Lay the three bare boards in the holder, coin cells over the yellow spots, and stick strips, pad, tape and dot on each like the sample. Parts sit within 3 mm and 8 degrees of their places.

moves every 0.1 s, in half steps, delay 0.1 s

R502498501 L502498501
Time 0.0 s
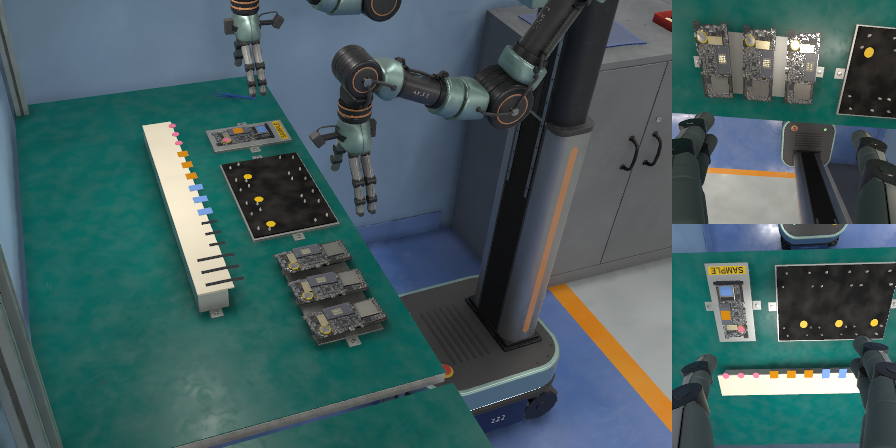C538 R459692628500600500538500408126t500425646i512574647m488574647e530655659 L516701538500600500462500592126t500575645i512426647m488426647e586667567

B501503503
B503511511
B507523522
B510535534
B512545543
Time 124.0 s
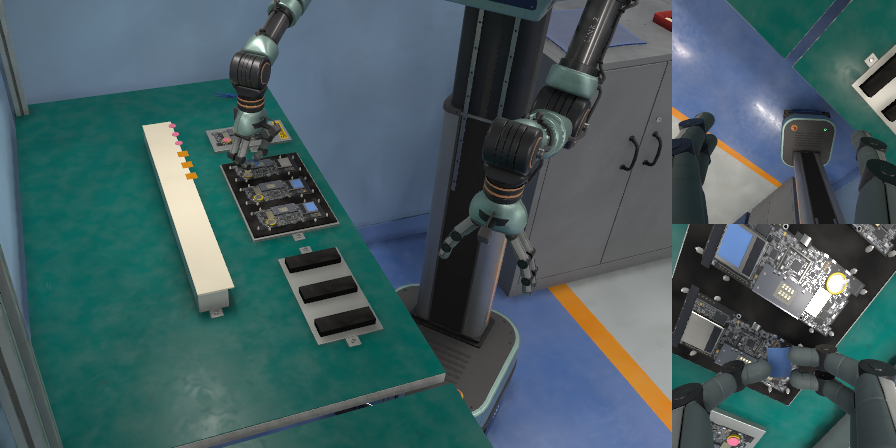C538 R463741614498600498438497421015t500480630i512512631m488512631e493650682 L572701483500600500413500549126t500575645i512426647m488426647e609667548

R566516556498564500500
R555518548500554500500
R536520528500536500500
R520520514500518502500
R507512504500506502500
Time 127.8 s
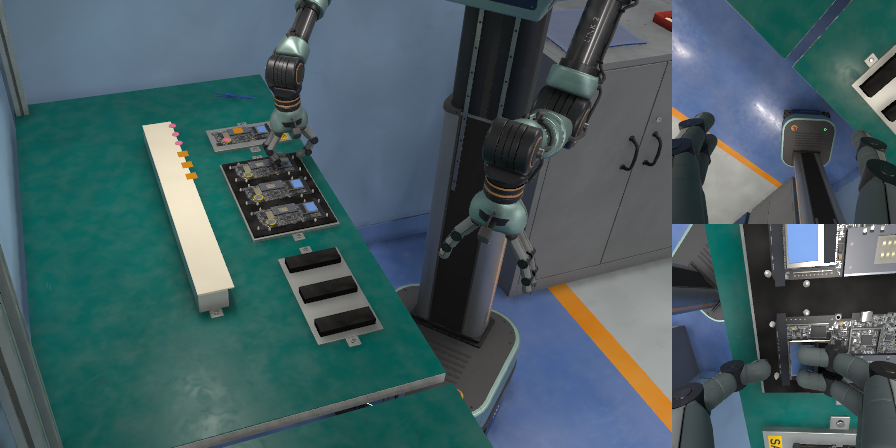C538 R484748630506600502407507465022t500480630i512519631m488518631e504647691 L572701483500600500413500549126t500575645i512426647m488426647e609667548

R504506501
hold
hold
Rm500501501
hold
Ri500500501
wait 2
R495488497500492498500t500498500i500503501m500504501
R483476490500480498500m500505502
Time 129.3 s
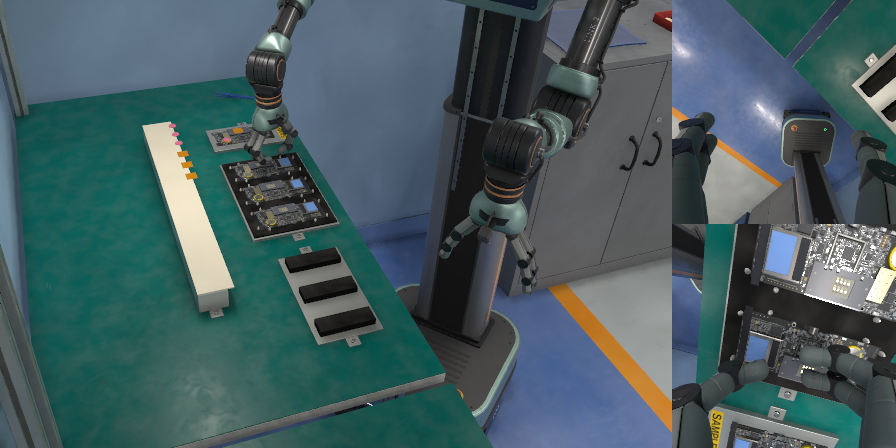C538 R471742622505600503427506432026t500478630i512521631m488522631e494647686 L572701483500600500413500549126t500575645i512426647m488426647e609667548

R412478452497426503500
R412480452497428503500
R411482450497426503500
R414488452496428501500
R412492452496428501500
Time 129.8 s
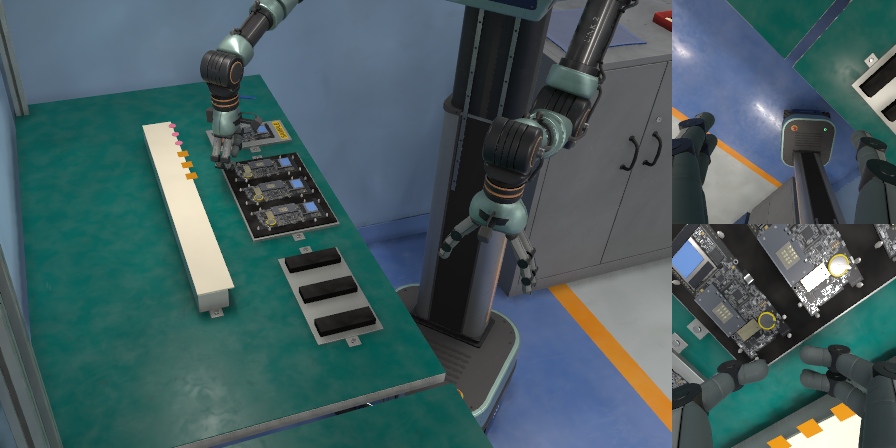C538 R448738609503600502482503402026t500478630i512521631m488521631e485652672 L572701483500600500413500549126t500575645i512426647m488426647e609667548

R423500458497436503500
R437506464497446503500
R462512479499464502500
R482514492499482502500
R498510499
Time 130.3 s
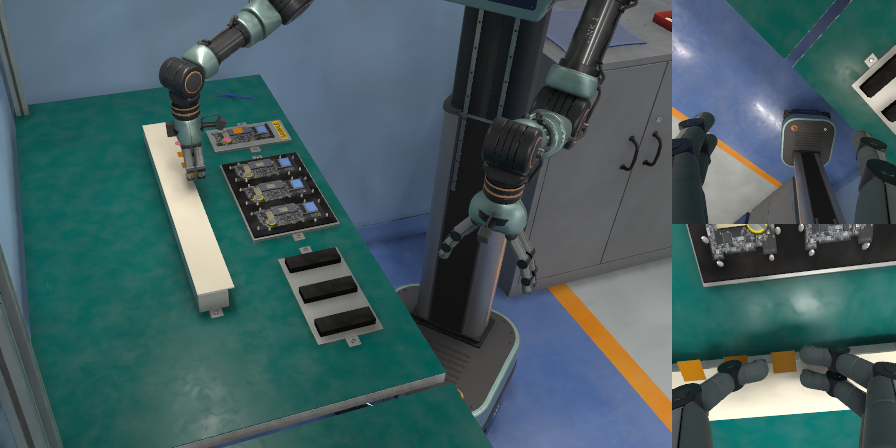C538 R429739599502600501532500405026t500478630i512521631m488521631e480657655 L572701483500600500413500549126t500575645i512426647m488426647e609667548

hold
R502498501
hold
hold
R502502500
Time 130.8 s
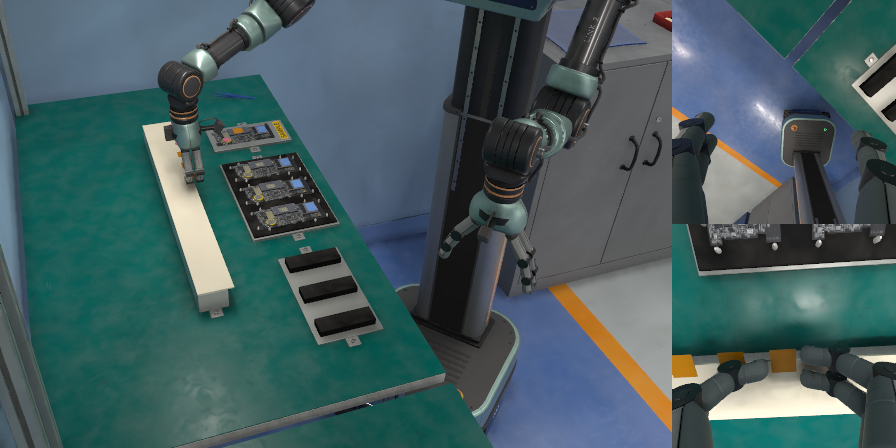C538 R429741599501600500535500406026t500478630i512521631m488521631e481658653 L572701483500600500413500549126t500575645i512426647m488426647e609667549

R502504501500502502500
R502504501
hold
hold
Rt500504500i500495500m500496500
Rt500505500m500495500
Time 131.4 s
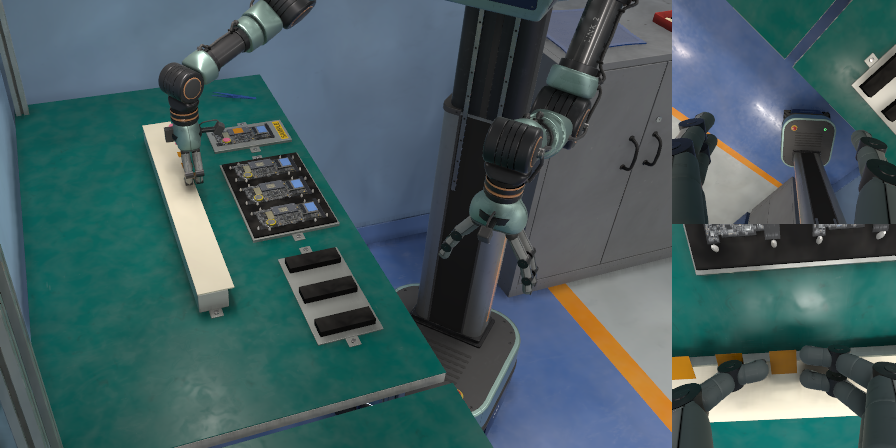C538 R429741599500600501534500406026t500478630i512521631m488521630e481658653 L572701483500600500413500549126t500575645i512426647m488426647e609667548

Ri500495500
Rt500503500i500495499m500495500
Rt500498500i500495500m500498501
Ri500495500m500501500
Rt500500499i500500499m500500499
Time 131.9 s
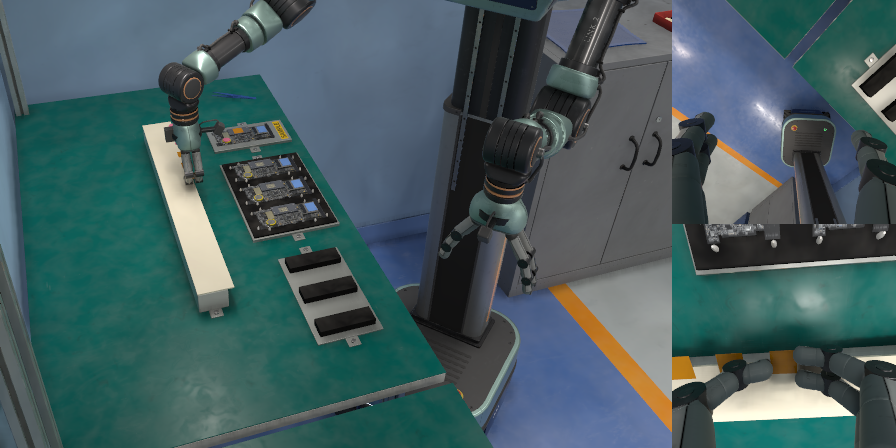C538 R429741599500600501534500406018t500481630i512515631m488516631e481658653 L572701483500600500413500549126t500575645i512426647m488426647e609667548

Ri500501499
Rt500502500i500500499m500498500
Rt500502500
hold
hold
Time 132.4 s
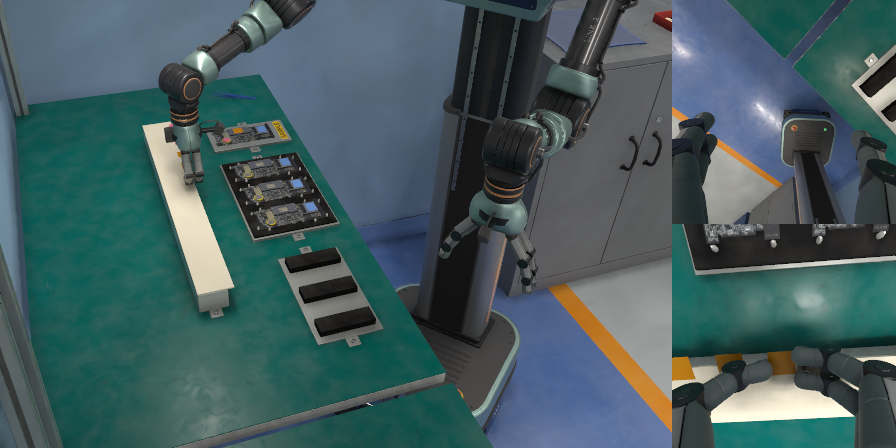C538 R429742599501600501534500406016t500482629i512514630m488515630e481658653 L572701483500600500413500549126t500575645i512426647m488426647e609667548

R512486497500508500500
R523476494500520500500
R548476486500540500500
R571484478500558500500i500499500
R586494472500568500500
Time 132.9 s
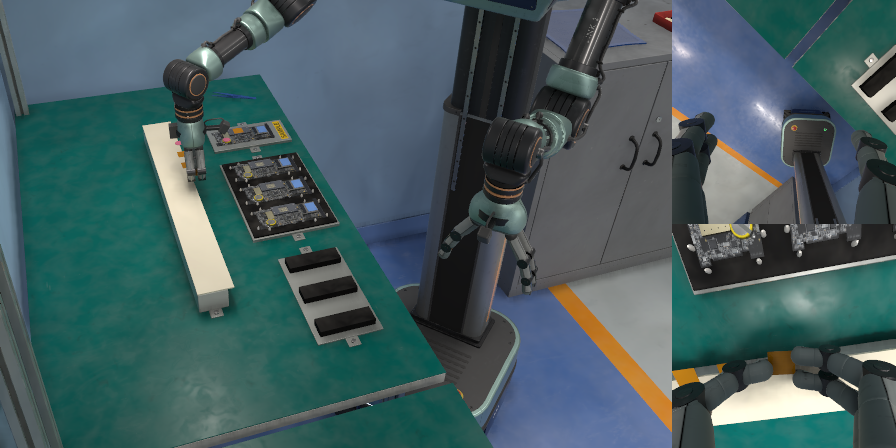C538 R433739597501600501520500402016t500482629i512514630m488515630e482658656 L572701483500600500413500549126t500575645i512426647m488426647e609667548

R587500470500570500500
R587506470500572500500t500501500
R587508470500572500500
R588512472500572500500
R584512473500570500500
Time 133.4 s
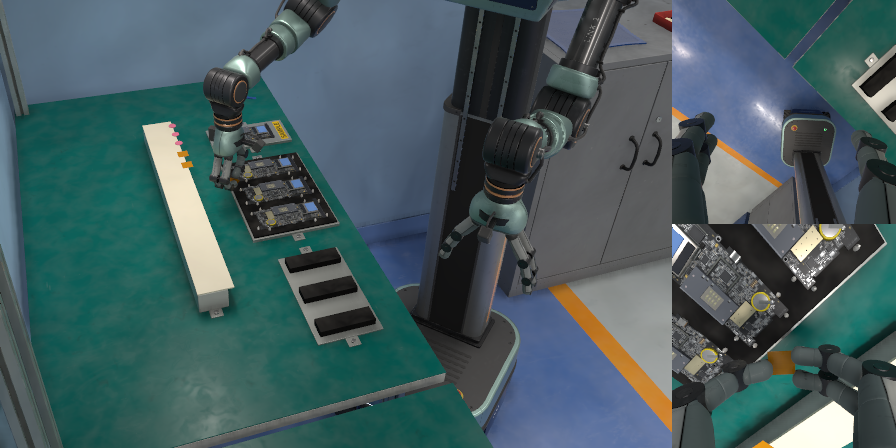C538 R455739590501600500459500409015t500482630i512514631m488515630e495665657 L572701483500600500413500549126t500575645i512426647m488426647e609667548

R586514472500572500500
R583514471500570500500
R576518475500564500500
R563520480500554500500
R540520488500536500500
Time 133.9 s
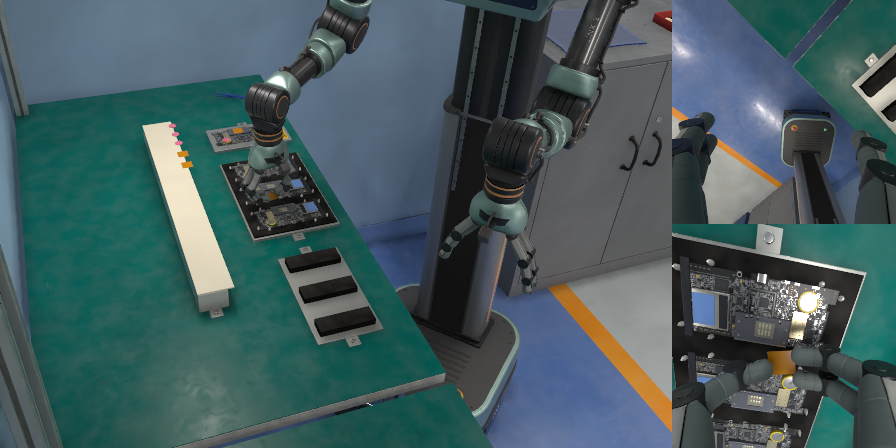C538 R476743583500600500414501449015t500482630i512514631m488515630e514672651 L572701483500600500413500549126t500575645i512426647m488426647e609667548

R521520495500518500500
R506512499498506500500
hold
R500498502500500500500
hold
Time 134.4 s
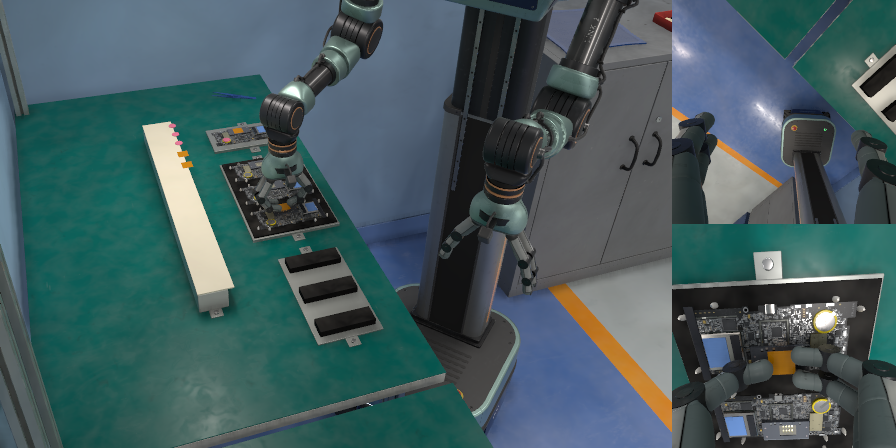C538 R482748581500600500407500464015t500482630i512514631m488515630e520674649 L572701483500600500413500549126t500575645i512426647m488426647e609667548

hold
R500502502
R500506502500502502500
R500508502
hold
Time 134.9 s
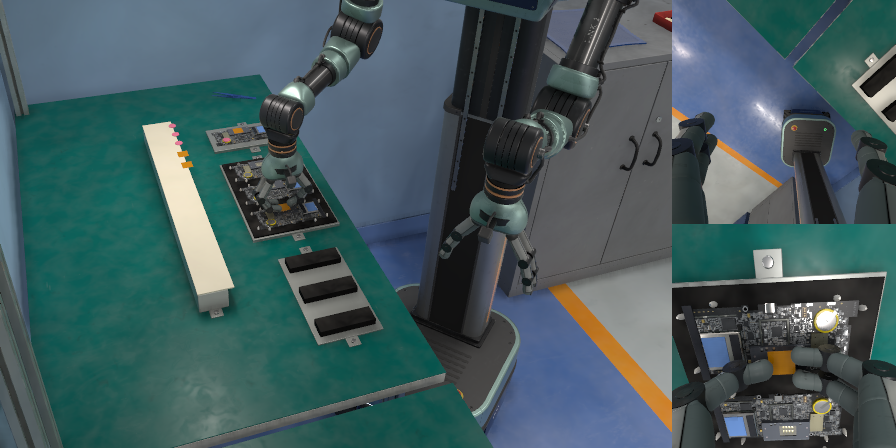C538 R481748581500600500407500464015t500482630i512514631m488515630e520674649 L572701483500600500413500549126t500575645i512426647m488426647e609667548

Ri500500499
R502500500t500499500i500502500m500502500
Ri500504500m500503500
hold
Rt500499500m500502500
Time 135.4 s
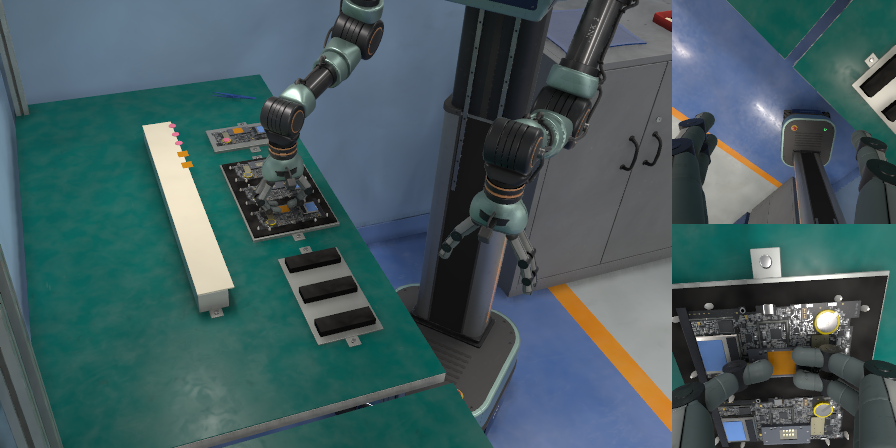C538 R482749581500600500406500465017t500482629i512515630m488516630e520674648 L572701483500600500413500549126t500575645i512426647m488426647e609667548

Rt500497500i500504500m500503500
R503498503
hold
R503496503
R502494501
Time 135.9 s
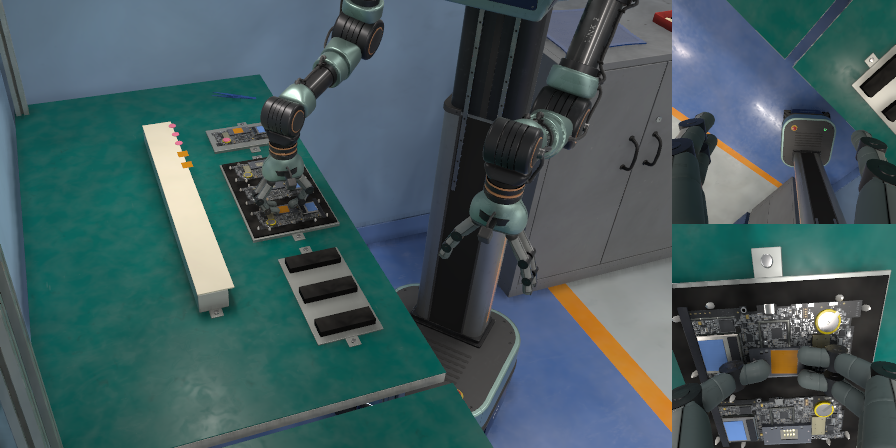C538 R482749581500600500406500465023t500479629i512520630m488519630e520674649 L572701483500600500413500549126t500575645i512426647m488426647e609667548

R502494501
R502492500
hold
R500496502
hold
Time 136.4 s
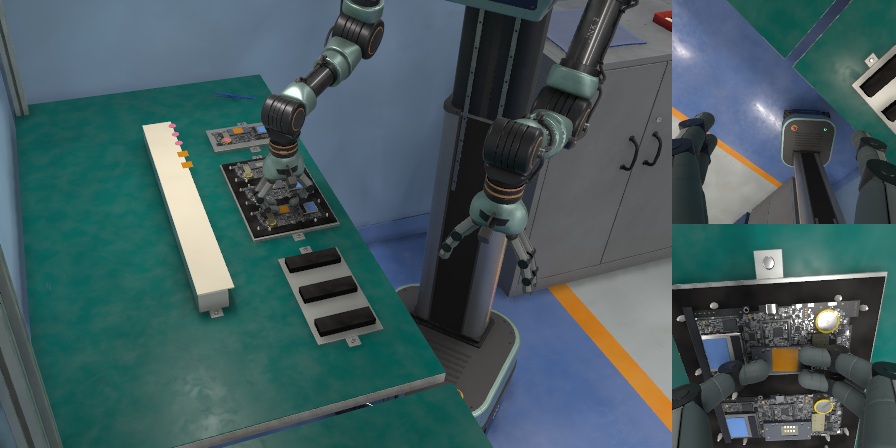C538 R482748581500600500406500465024t500479629i512520630m488520630e521674649 L572701483500600500413500549126t500575645i512426647m488426647e609667548

hold
R500500500501500489500
R500502500506500482500t500503500i500497500m500497500
R496502499506500482500i500499500m500499500
R496500499505500486500t500505500i500497500m500497500
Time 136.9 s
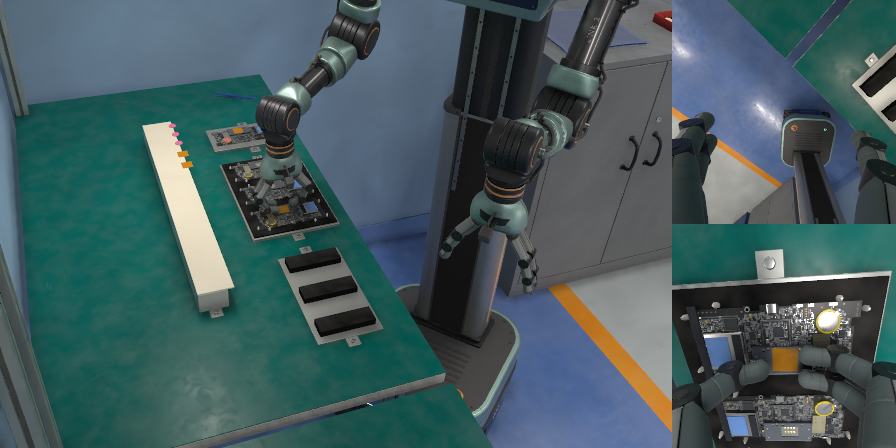C538 R482748581506600502407506465024t500479629i512520630m488519630e517674647 L572701483500600500413500549126t500575645i512426647m488426647e609667548

R496498501502500491500t500501500i500499500m500499500
R498498500t500502499i500498499m500498499
R498498500500500500500t500503498i500497499m500497499
R498498499t500504498i500496499m500497499
R498500499499500504500i500497499m500497499
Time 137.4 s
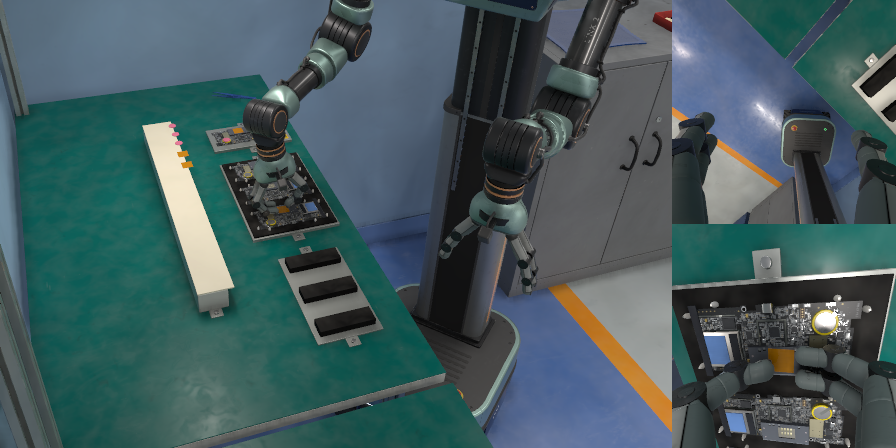C538 R481748580513599504407513465016t500484628i512517630m488516630e513673645 L572701483500600500413500549126t500575645i512426647m488426647e609667548

R498500500498500507500t500500502i500498501m500498501
Rt500498502i500501501m500500501
R500498502t500501500i500499500m500499500
Rt500499500i500500501m500500501
Rt500502499i500498499m500498499
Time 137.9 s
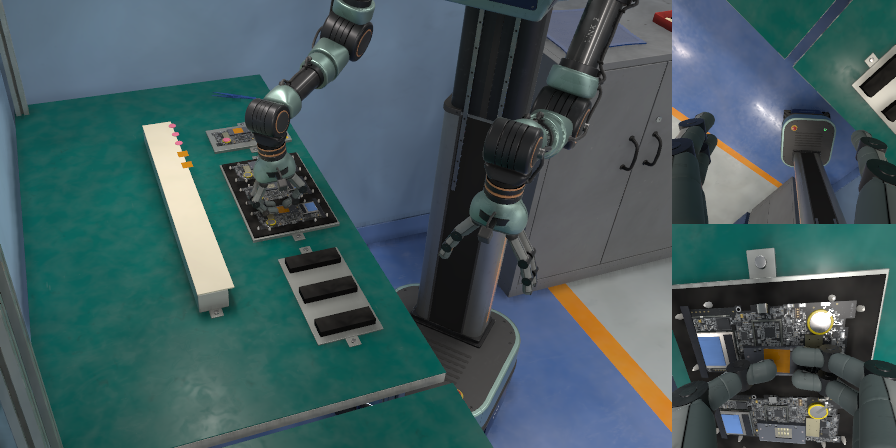C538 R480749580510599503407510465012t500485629i512515630m488514630e514673646 L572701483500600500413500549126t500575645i512426647m488426647e609667548

Rt500499501i500501501m500500501
Rt500502500i500499500m500499500
Rt500503499i500498499m500498499
Rt500500501i500499500m500499500
Rt500501500i500498500m500498500
Rt500500501i500498501
Rt500501500i500499500m500499500
Ri500499500
Rm500499500
Rt500499500m500501500
Rt500500501m500500501
hold
Rt500501500
hold
R502498501499500504500
